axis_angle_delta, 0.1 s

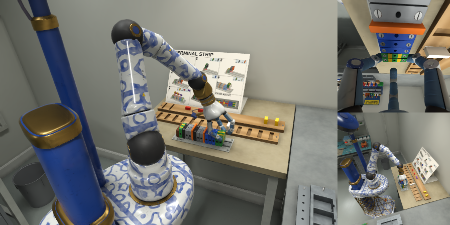R 439 -16 61, 16 -42 -89, 97 -9 22, 43, tips 0 -34 147, 29 21 147, -16 9 142. Base. Camera -259 -495 675, 56 65 -51, 72 -68 -9

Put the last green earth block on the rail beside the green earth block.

position: 0.0 0.0 0.0; rotation: 0.44 0.58 0.69 0.1; gripper: 2.8; thumb: 0.0 0.9 -0.3; index: -0.8 -1.2 -0.4; middle: 0.0 0.0 0.0
base: 0.0 0.0 0.0
